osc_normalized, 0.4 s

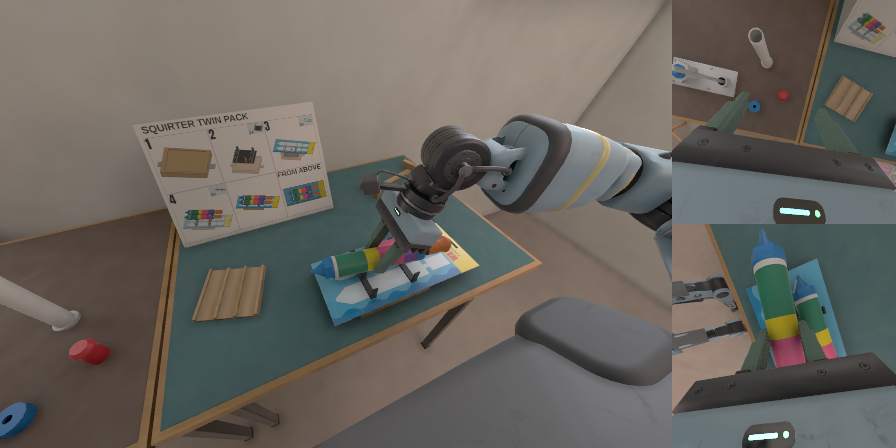R 421 -197 122, 4 40 -91, 99 -14 -1, 39. L 465 322 271, 41 7 -91, 1 -100 -7, 93. Base. Head -22 45. Camera 216 -31 464, 65 -27 -71, -38 -93 0

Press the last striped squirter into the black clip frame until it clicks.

[-0.059, -0.214, -0.144, -0.005, -0.012, 0.184, 0.46, 0.000, 0.000, 0.000, 0.000, 0.000, 0.000, -0.68, 0.000, 0.000, 0.000, 0.000, 0.000]
